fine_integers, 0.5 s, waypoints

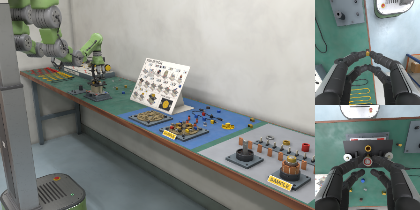R 493 79 139, -1 0 -100, 0 100 0, 18, tips 19 -16 147, 18 18 147, -18 15 147, -18 -14 147. L 371 461 175, 0 -1 -100, -99 14 0, 4, tips 19 10 146, 18 -10 146, -18 -4 145, -18 6 145. Base. Camera -548 -1906 641, 58 75 -30, 79 -62 -2
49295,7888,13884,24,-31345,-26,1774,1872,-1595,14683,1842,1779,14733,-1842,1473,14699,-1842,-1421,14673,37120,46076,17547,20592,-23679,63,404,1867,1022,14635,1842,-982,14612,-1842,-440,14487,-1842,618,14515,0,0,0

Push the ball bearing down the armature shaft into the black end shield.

49331,7817,13337,25,-31347,28,996,1869,-1422,14630,1842,1279,14633,-1842,1486,14695,-1842,-1434,14669,37209,46097,17499,20588,-23676,58,0,1866,-332,14033,1842,1022,13597,-1842,1265,13663,-1842,-1058,13657,4,-37,-2
